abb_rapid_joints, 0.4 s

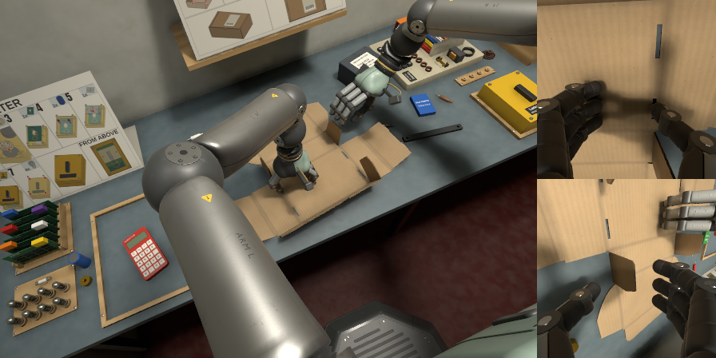R joints 85 24 -110 49 -50 46 31, 670 -120 91, -7 63 -77, -9 77 64, 60, tips 0 -40 145, 23 38 147, 0 38 147, -23 38 147. L joints 86 15 -112 74 -67 2 60, 576 93 20, 0 -1 -100, 0 100 -1, 56, tips 0 37 145, 23 -36 147, 0 -36 147, -23 -36 147. Torso joints 761. Base. Camera 179 243 763, 51 -11 -85, -38 -92 -11
T_ROB_R: MoveAbsJ [84.5,23.9,-109.7,49.0,-49.9,45.9,30.9], vmax, fine, tool0;
T_ROB_R: g_MoveTo 59.8;
T_ROB_R: Set_thumb [0.0,-39.6,144.9];
T_ROB_R: Set_index [23.0,37.8,146.8];
T_ROB_R: Set_middle [0.0,38.0,146.7];
T_ROB_R: Set_ring [-23.0,37.7,146.7];
T_ROB_L: MoveAbsJ [86.0,15.4,-111.5,74.5,-66.9,2.2,60.4], vmax, fine, tool0;
T_ROB_L: g_MoveTo 55.5;
T_ROB_L: Set_thumb [0.0,37.4,144.9];
T_ROB_L: Set_index [23.0,-35.8,146.6];
T_ROB_L: Set_middle [0.0,-35.8,146.6];
T_ROB_L: Set_ring [-23.0,-35.8,146.6];
Set_torso [761.0];
Set_base [0.0,0.0,0.0];

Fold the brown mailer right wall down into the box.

T_ROB_R: MoveAbsJ [89.2,37.5,-112.5,71.1,-52.1,31.2,33.6], vmax, fine, tool0;
T_ROB_R: g_MoveTo 60.6;
T_ROB_R: Set_thumb [0.0,-40.0,145.0];
T_ROB_R: Set_index [23.0,38.2,146.8];
T_ROB_R: Set_middle [0.0,38.5,146.8];
T_ROB_R: Set_ring [-23.0,38.1,146.7];
T_ROB_L: MoveAbsJ [85.2,14.1,-112.5,72.8,-67.2,2.0,60.2], vmax, fine, tool0;
T_ROB_L: g_MoveTo 55.2;
T_ROB_L: Set_thumb [0.0,37.1,144.9];
T_ROB_L: Set_index [23.0,-36.7,147.6];
T_ROB_L: Set_middle [0.0,-35.1,147.4];
T_ROB_L: Set_ring [-23.0,-38.1,147.4];
Set_base [-0.1,0.0,0.0];
